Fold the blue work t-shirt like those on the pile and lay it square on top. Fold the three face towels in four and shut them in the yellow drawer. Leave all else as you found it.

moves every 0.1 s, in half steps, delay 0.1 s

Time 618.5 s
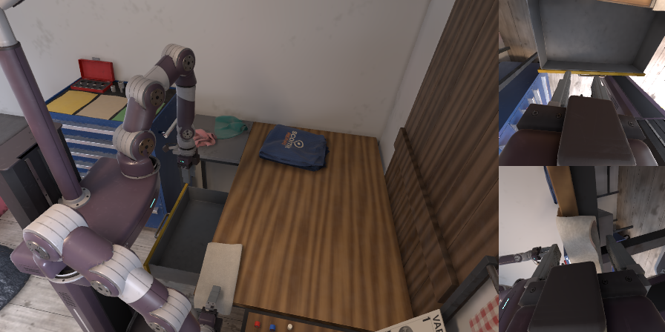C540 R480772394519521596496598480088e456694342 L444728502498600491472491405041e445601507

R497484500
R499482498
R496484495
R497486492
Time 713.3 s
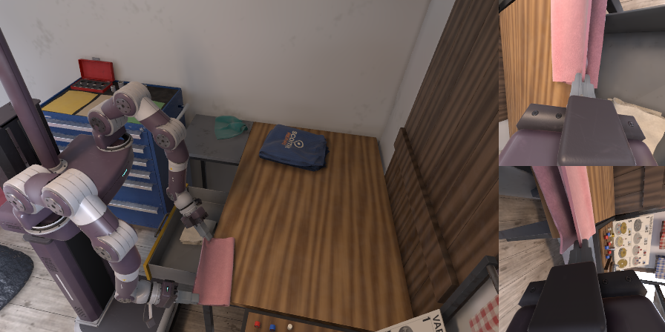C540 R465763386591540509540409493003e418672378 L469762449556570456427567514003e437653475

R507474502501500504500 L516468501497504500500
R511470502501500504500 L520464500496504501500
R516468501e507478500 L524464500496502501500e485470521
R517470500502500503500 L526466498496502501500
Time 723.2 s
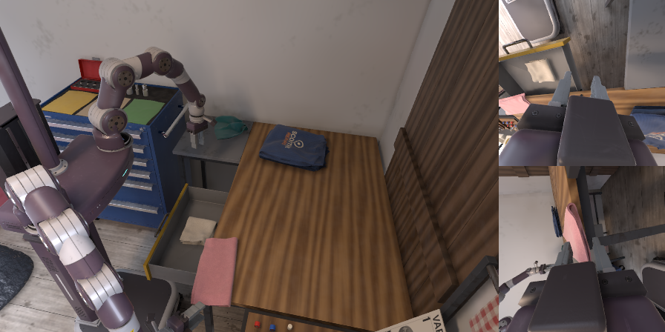C540 R468767378560529575491595470040e412688355 L445728564498599489559510580040e418616539

R503500500512504506500e495514506 L497498520507510500500e494506495
R501500502507504502500 L495498511506506501500
hold
L498498501
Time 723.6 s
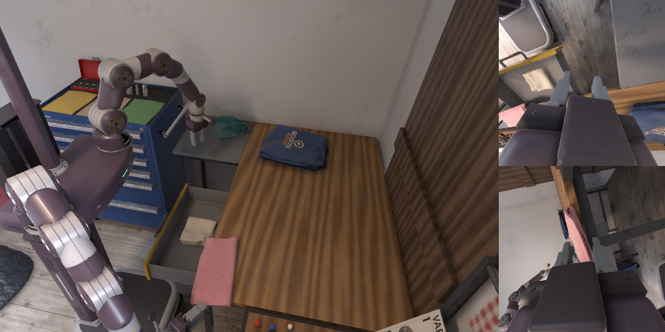C540 R469767379561525575485597481040e411692356 L445728568496600496566506575043e417617538

R499498498500500500500
hold
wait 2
R500498500
R501498502
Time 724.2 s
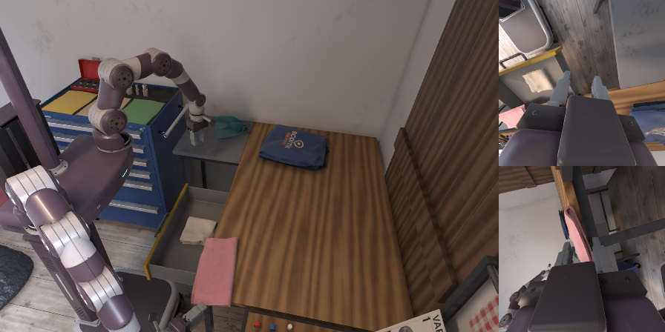C540 R469767379561524575485597481040e411692356 L445728568496600496566506575043e417617539

R502500506
R504502509
R509502513498500501500
R511502515
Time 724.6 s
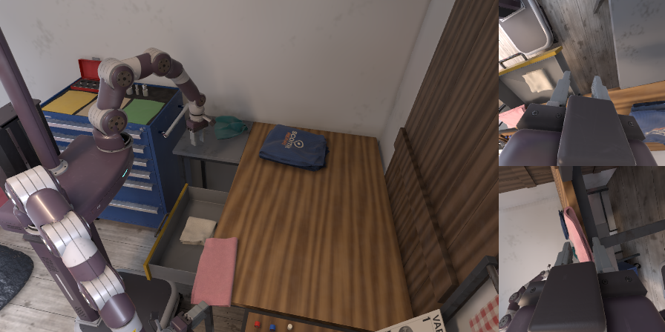C540 R471768381561524575485597481040e412693357 L445728568496600496566506575043e417617539

R511502515
R511500515
R512498516
R514498519
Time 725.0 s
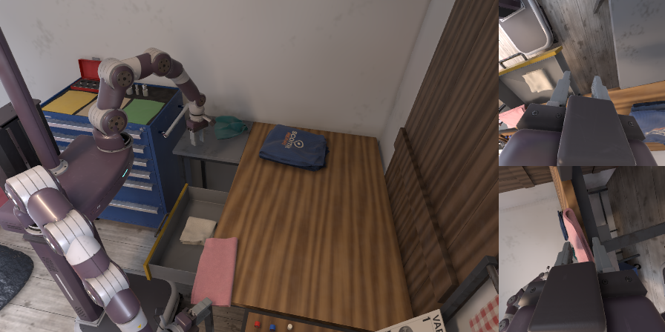C540 R474768384561525575484597480040e414693360 L445728568496600496566506575043e417617538

R514498519
R512498516
R508498511
R504496505
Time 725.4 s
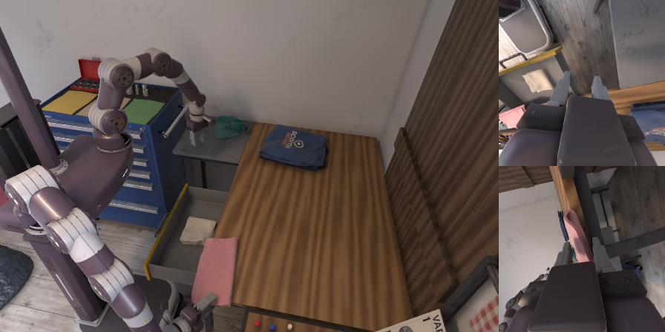C540 R477768388561525575484597480040e416693362 L445728568496600496566506575043e417617538

R500486500
R499478498502500499495
R496480498
R498484497502500499495
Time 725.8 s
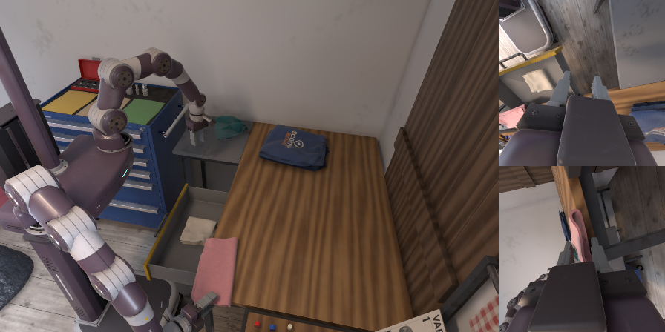C540 R477765388561525575485597481035e417690362 L445728568496600496566506575043e417617538

R498488497
R496492498
hold
hold
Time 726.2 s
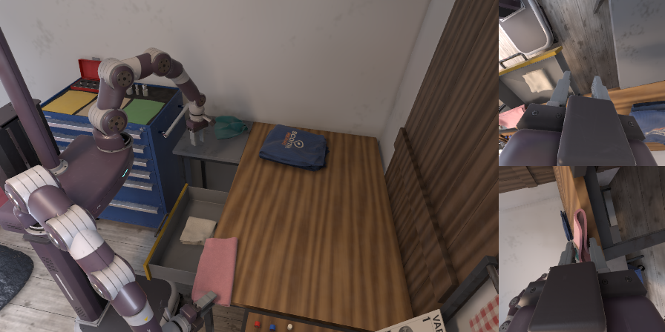C540 R477763388561524575485597481029e418687361 L445728568496600496566506575043e417617539

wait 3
R497502500500498500493
R497508500500498500486
R497508500
R497506500
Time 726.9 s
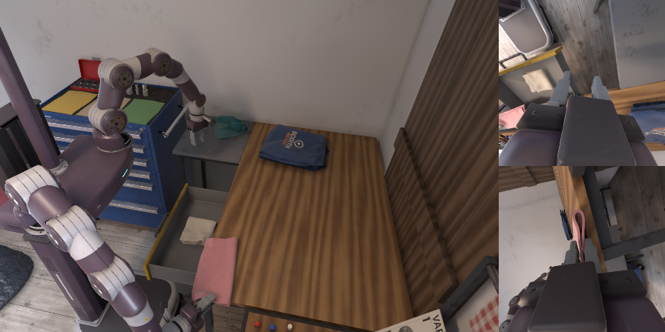C540 R477764388561524576485597481016e417689361 L445728568496600496566506575043e417617539

R497504500
hold
hold
R499498498500500500492
R499498498500500500492
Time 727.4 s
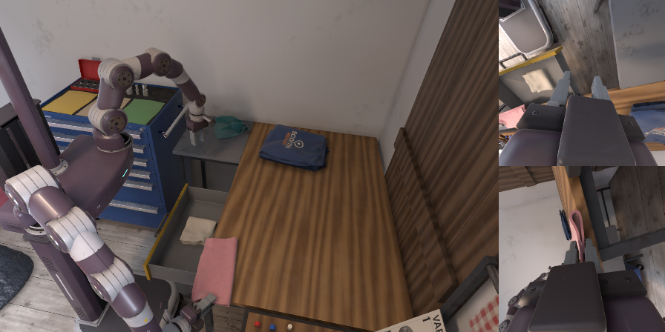C540 R477766388561524576485597481016e417690362 L445728568496600496566506575043e417617539

R497498500500500500492
hold
hold
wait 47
R500494500497500500500
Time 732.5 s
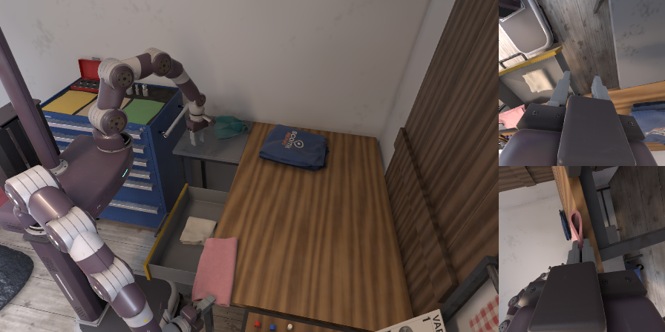C540 R477766388561524576485597481007e417690362 L445728568496600496566506575043e417617539

R500490500493500500500
R498482501487500502500
R500474503481500501500
R500466507474500502500
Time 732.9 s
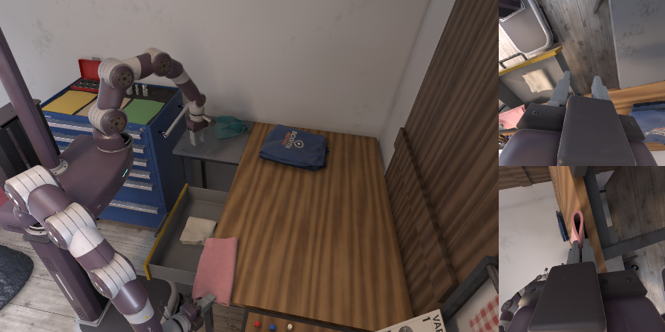C540 R477763388561530573484595474007e419684361 L445728568496600496566506575043e417617539

R500460510467500502500
R499458516464500504500
R499458523464498504500
R500458527465498503500
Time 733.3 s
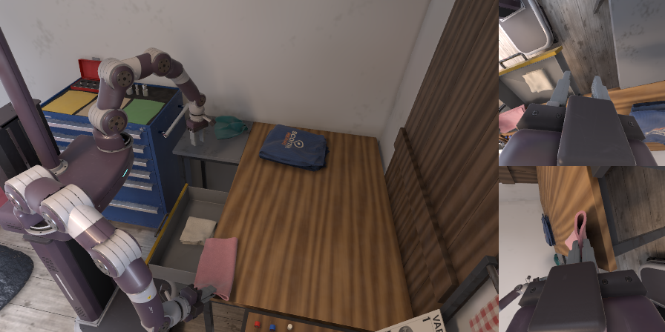C540 R477755391561549563482585451007e426663362 L445728568496600496566506575043e417617539

R500460530465498503500
R499464533464498504500
R500468537462500503500
R501470542464500501500e517434574 Le499500498
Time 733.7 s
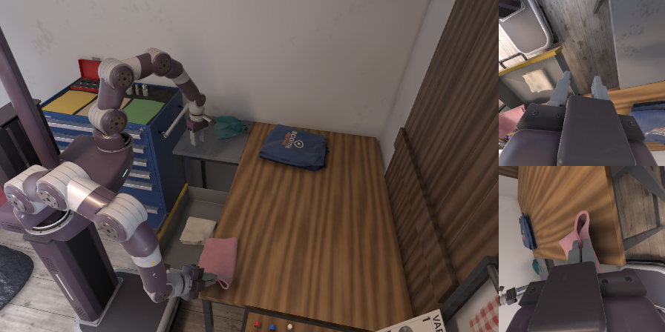C540 R477747398559565547481568430007e430643373 L445728568496600496566506575043e417617538

R501474542465498503500
R502480543465498503500
R501482546465500503500
R501484546465500503500
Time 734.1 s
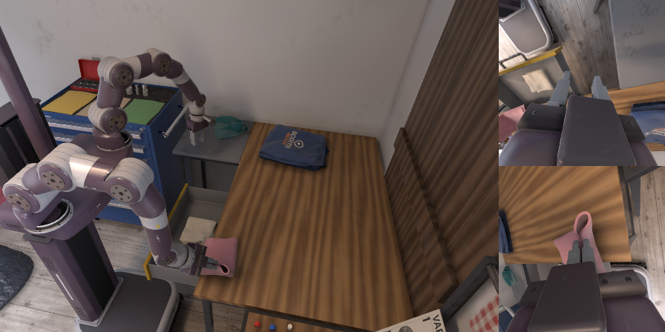C540 R478742408558576528481547414007e432631390 L445728568496600496566506575043e417617538

R499488546465500503500
R500492547465502503500
R503496548465502503500
R503500548464500501500
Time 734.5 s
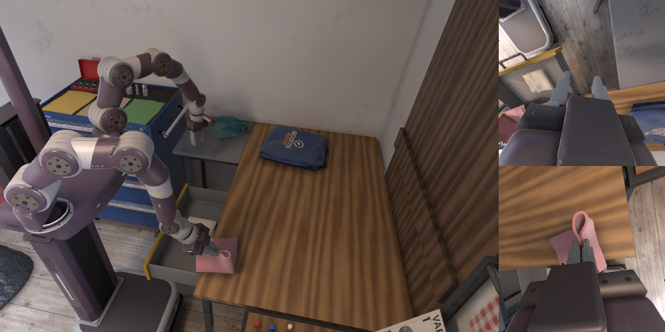C540 R478740418556582507480522405007e430625410 L445728569496600496566506575043e417617538

R501504546464500501500
R500508544464500501500
R500512544464500501500
R498516541462502503500
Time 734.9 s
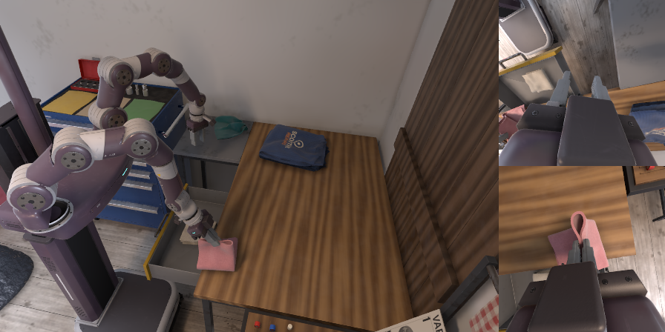C540 R479741429555582485480495402007e428627429 L445728569496600496566505575043e417617538

R498520538462502503500
R499524536465500503500
R498526531465500503500
R497530527464500501500
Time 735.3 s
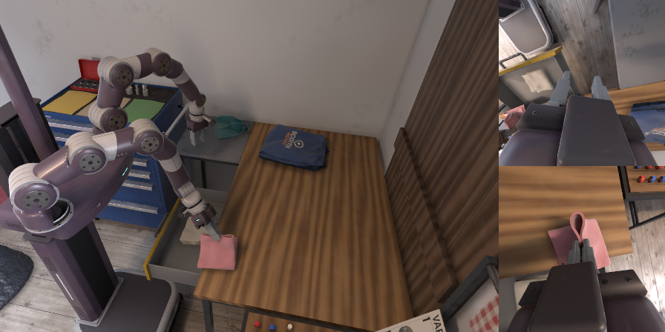C540 R480746438553576463480469407007e426637445 L445728569496600496566505575043e417617538

R496532525464500501500
R497528520470500502500
R497522512477500502500
R498514507486500501500
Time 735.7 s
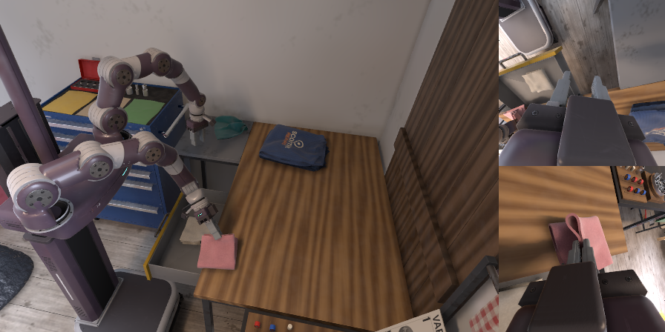C540 R479753444551566445481446418007e423654454 L445728569496600496566506575043e417617538

R497508502492500499500
R497504500
R499498498500498500500
R499498498
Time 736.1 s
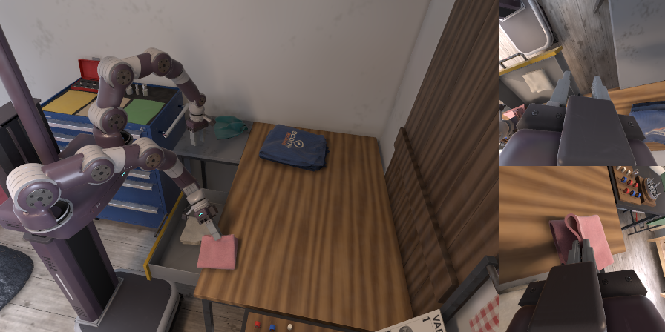C540 R479755445551562441480441421007e421661455 L445728569496600496566506575043e417617538

hold
hold
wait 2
R498496497
hold
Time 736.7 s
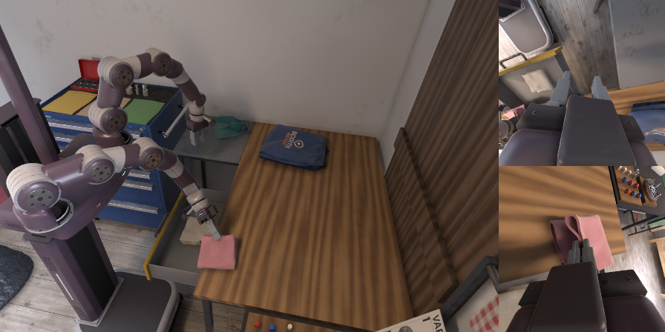C540 R479755445552563441481442421007e421660455 L445728569496600496566506575043e417617538

hold
hold
R497502500497500500500
R498506501
R498512504494500499500
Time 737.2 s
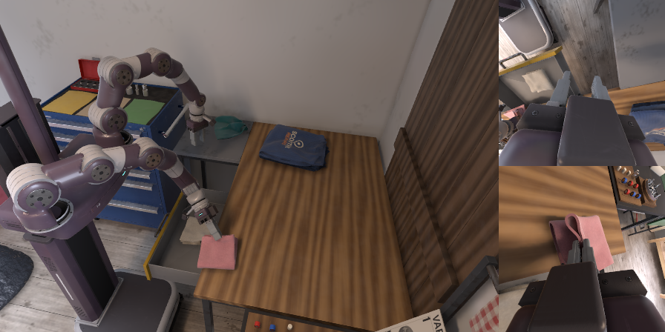C540 R479755444552562441481441422007e421661455 L445728569496600496566506575043e417617538

R499516506492500499500
R499520506490500500500
R499518506491500501500
R498514504494500499500
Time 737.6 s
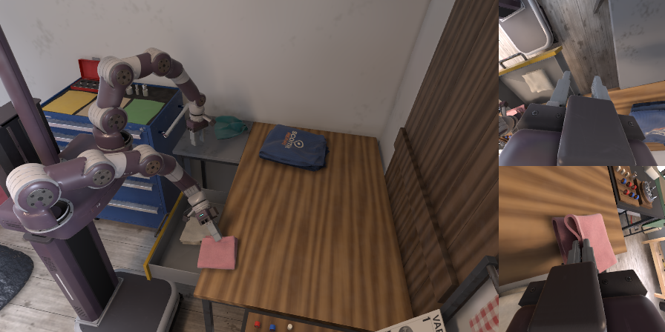C540 R480759446551558437481436425007e419670456 L445728569496600496566506575043e417617538

R497508502497500500500
hold
hold
hold
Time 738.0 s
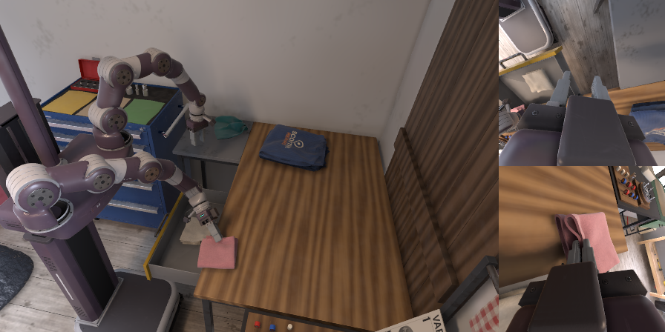C540 R480761447551557435481434427007e417675455 L445728569496600496566506575043e417617538

R498498497
R496494495500500500515
R497492492
R496492491
R495494496
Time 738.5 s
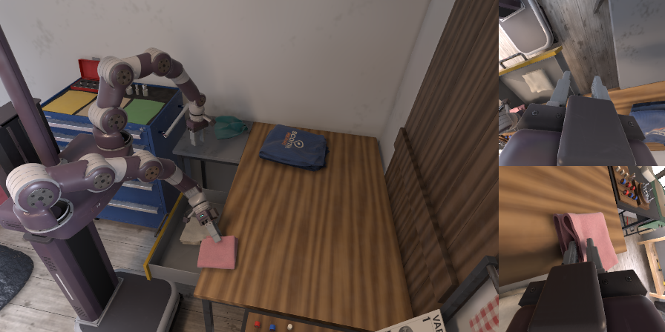C540 R479761446551557435481434427022e418674455 L445728569496600496566506575043e417617538

R496496501
R492496506
R487494512
R483492517
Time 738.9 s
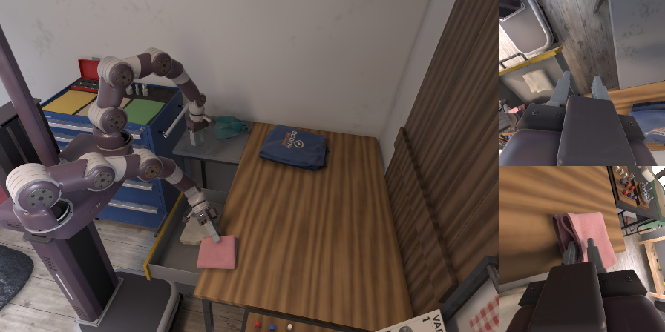C540 R479760446551557435481434427022e417673456 L445728569496600496566506575043e417617538

R481492521
R481492521
R481492519
R485494511
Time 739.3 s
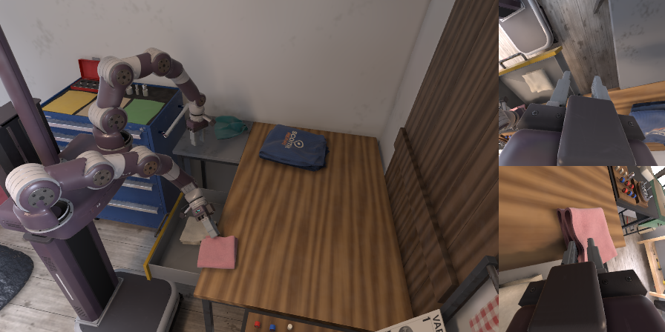C540 R475759451551557435481434427022e415672459 L445728569496600496566506575043e417617538

R490496507
hold
hold
hold
